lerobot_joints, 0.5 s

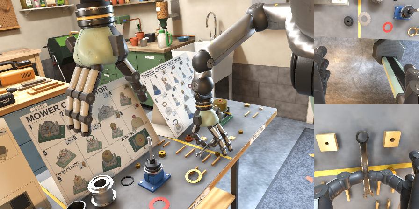R joints 92 17 -114 96 -61 8 -17, 467 -29 15, -13 12 -98, -99 -10 12, 5, tips 0 -13 129, 23 78 145, 0 9 132, -23 77 145. L joints 2 137 11 121 -71 45 -138, 386 399 360, -1 0 -100, 0 -100 0, 126, tips 0 76 145, 23 -74 147, 0 -74 147, -23 -74 147. Torso joints 802. Base. Camera 23 641 535, 66 -65 -39, -73 -68 -11
{"right_j1.pos": 91.9, "right_j2.pos": 17.4, "right_j3.pos": -114.0, "right_j4.pos": 95.8, "right_j5.pos": -60.9, "right_j6.pos": 8.4, "right_j7.pos": -16.8, "right_grip.pos": 4, "right_thumb_x.pos": 0.0, "right_thumb_y.pos": -13.3, "right_thumb_z.pos": 129.4, "right_index_x.pos": 23.0, "right_index_y.pos": 78.0, "right_index_z.pos": 145.3, "right_middle_x.pos": 0.0, "right_middle_y.pos": 8.9, "right_middle_z.pos": 131.6, "right_ring_x.pos": -23.0, "right_ring_y.pos": 77.4, "right_ring_z.pos": 144.7, "left_j1.pos": 1.9, "left_j2.pos": 136.6, "left_j3.pos": 10.7, "left_j4.pos": 120.9, "left_j5.pos": -71.1, "left_j6.pos": 44.8, "left_j7.pos": -137.7, "left_grip.pos": 100, "left_thumb_x.pos": 0.0, "left_thumb_y.pos": 75.7, "left_thumb_z.pos": 144.9, "left_index_x.pos": 23.0, "left_index_y.pos": -74.1, "left_index_z.pos": 146.5, "left_middle_x.pos": 0.0, "left_middle_y.pos": -74.1, "left_middle_z.pos": 146.5, "left_ring_x.pos": -23.0, "left_ring_y.pos": -74.1, "left_ring_z.pos": 146.5, "t1.pos": 801.7, "forward.pos": 0.0, "left.pos": 0.0, "turn_left.pos": 0.0}

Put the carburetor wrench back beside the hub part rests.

{"right_j1.pos": 91.5, "right_j2.pos": 17.4, "right_j3.pos": -114.3, "right_j4.pos": 95.5, "right_j5.pos": -60.7, "right_j6.pos": 8.1, "right_j7.pos": -17.1, "right_grip.pos": 0, "right_thumb_x.pos": 0.0, "right_thumb_y.pos": -7.7, "right_thumb_z.pos": 125.8, "right_index_x.pos": 23.0, "right_index_y.pos": 78.6, "right_index_z.pos": 144.5, "right_middle_x.pos": 0.0, "right_middle_y.pos": 0.0, "right_middle_z.pos": 125.8, "right_ring_x.pos": -23.0, "right_ring_y.pos": 77.9, "right_ring_z.pos": 144.6, "left_j1.pos": 1.9, "left_j2.pos": 136.6, "left_j3.pos": 10.7, "left_j4.pos": 120.9, "left_j5.pos": -71.1, "left_j6.pos": 44.8, "left_j7.pos": -137.7, "left_grip.pos": 100, "left_thumb_x.pos": 0.0, "left_thumb_y.pos": 75.7, "left_thumb_z.pos": 144.9, "left_index_x.pos": 23.0, "left_index_y.pos": -74.1, "left_index_z.pos": 146.5, "left_middle_x.pos": 0.0, "left_middle_y.pos": -74.1, "left_middle_z.pos": 146.5, "left_ring_x.pos": -23.0, "left_ring_y.pos": -74.1, "left_ring_z.pos": 146.5, "t1.pos": 801.7, "forward.pos": 0.0, "left.pos": 0.0, "turn_left.pos": 0.0}
